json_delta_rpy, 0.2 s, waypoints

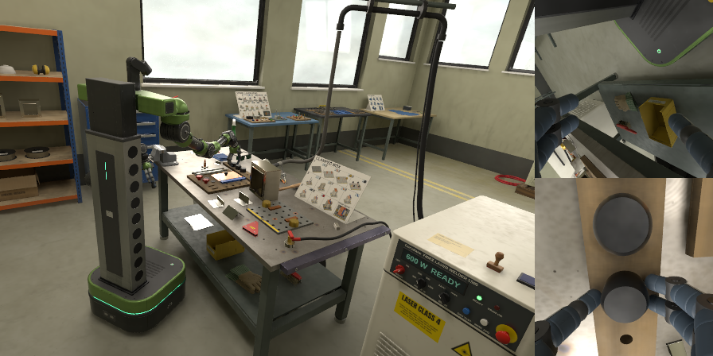R 812 -185 786, -1 0 -100, -90 44 1, 43, tips 0 -30 145, 12 29 146, -12 29 147. L 251 97 742, -31 -66 -69, 68 35 -64, 89, tips 0 54 145, 12 -53 147, -12 -53 147. Base. Camera -1273 -1316 1617, 86 35 -36, 41 -91 10

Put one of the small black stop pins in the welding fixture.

{"right": {"position": {"x": -0.1, "y": 0.0, "z": 0.1}, "rotation": {"roll": -0.2, "pitch": -0.5, "yaw": -0.5}, "grip": 0.19, "thumb": {"thumb_x": 0.0, "thumb_y": 6.3, "thumb_z": -0.9}, "index": {"index_x": 0.0, "index_y": -5.4, "index_z": -0.9}, "middle": {"middle_x": 0.0, "middle_y": -5.2, "middle_z": -0.9}}, "left": {"position": {"x": 0.0, "y": 0.2, "z": 0.0}, "thumb": {"thumb_x": 0.0, "thumb_y": -0.1, "thumb_z": 0.0}, "index": {"index_x": 0.0, "index_y": -0.5, "index_z": 0.0}, "middle": {"middle_x": 0.0, "middle_y": -0.2, "middle_z": 0.1}}, "base": {"forward": 0.1, "left": 0.2, "turn_left": 0.0}}
